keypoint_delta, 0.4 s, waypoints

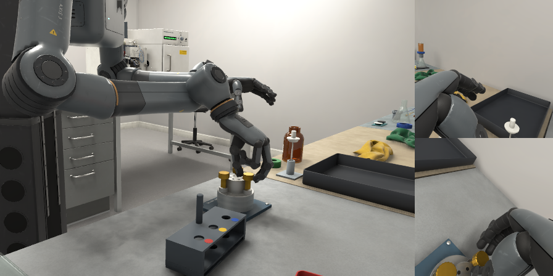R 104 241 761, 0 100 2, 89 1 -46, 27, tips 17 26 123, 25 68 124, 6 69 125, -13 40 67. L 163 121 1129, 45 64 -62, -89 33 -32, 96, tips 17 13 122, 29 -106 123, 6 -107 125, -18 -107 121. Base. Camera 337, 1 21 98, 100 -4 0

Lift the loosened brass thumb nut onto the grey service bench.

R501499503530501525473500468t500500500i500499500m500500500r500500500 L500500500 B500500500
